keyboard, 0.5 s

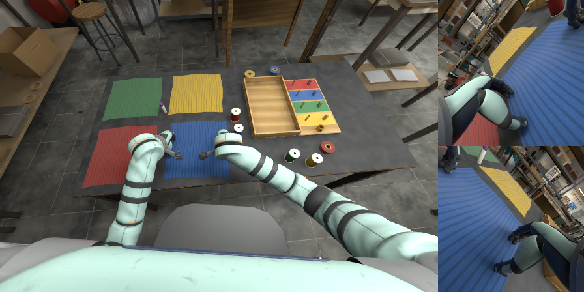R 9 570 287, 0 100 0, -3 0 100, 52, tips 13 7 105, 18 72 106, 3 72 105. L -191 568 282, 0 100 0, 3 0 -100, 52, tips 12 -7 104, 18 -72 105, 4 -72 105. Base. Camera 583, -1 90 45, 100 1 0

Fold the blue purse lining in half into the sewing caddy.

R> f2 L> f2 s1
